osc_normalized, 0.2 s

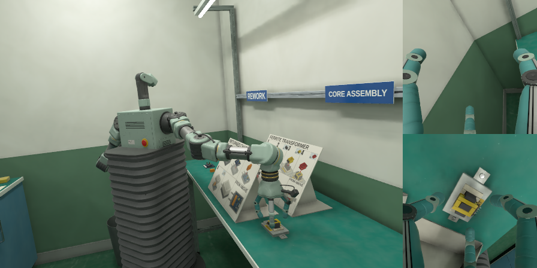R -183 -777 48, 0 0 -100, -75 66 0, 79, tips 0 -53 147, 38 23 147, -39 23 147. L 447 314 272, 94 -33 -7, -33 -94 -5, 142, tips 0 82 147, 71 -41 147, -71 -41 147. Base. Camera -1048 -1073 520, 82 54 -16, 54 -84 -9

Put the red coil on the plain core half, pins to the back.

[0.059, -0.123, 0.250, -0.086, 0.018, -0.015, -0.19, 0.000, 0.027, -0.004, 0.000, 0.000, 0.000, 0.000, 0.000, 0.000, 0.000, 0.000, 0.000, 0.000, 0.000, 0.000, -1.00, 0.000, 0.000, 0.000, 0.000, 0.000, 0.000, 0.000, 0.000, 0.000, 0.000, 0.000, 0.000]
